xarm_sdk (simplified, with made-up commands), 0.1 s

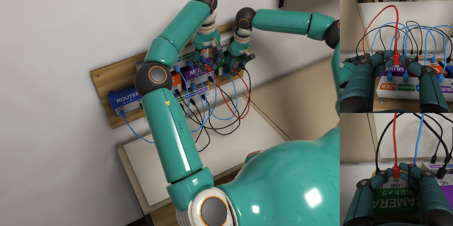R 575 -211 239, 9 5 -99, -3 100 5, 11, tips 0 -15 145, 12 13 146, -12 14 146. L 503 -41 373, 3 -6 -100, 7 100 -6, 11, tips 0 15 145, 12 -14 146, -12 -13 146. Base. Camera -198 363 980, 66 -23 -71, -42 -90 -11
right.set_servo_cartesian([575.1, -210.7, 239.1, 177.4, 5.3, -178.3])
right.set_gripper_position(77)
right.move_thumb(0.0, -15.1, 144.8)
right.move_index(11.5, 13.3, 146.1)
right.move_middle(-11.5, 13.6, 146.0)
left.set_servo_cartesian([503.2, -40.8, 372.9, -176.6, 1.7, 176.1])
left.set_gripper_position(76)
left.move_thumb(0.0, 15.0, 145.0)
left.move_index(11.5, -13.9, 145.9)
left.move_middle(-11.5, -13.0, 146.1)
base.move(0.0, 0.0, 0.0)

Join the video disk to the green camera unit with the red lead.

right.set_servo_cartesian([580.8, -211.2, 240.2, 177.0, 5.7, -178.9])
right.set_gripper_position(0)
right.move_thumb(0.0, -1.7, 139.4)
right.move_index(11.5, 2.9, 142.1)
right.move_middle(-11.5, 4.4, 142.8)
left.set_servo_cartesian([503.2, -40.9, 372.9, -176.6, 1.7, 176.1])
left.set_gripper_position(0)
left.move_thumb(0.0, 1.7, 139.7)
left.move_index(11.5, -3.9, 141.9)
left.move_middle(-11.5, -3.0, 142.1)
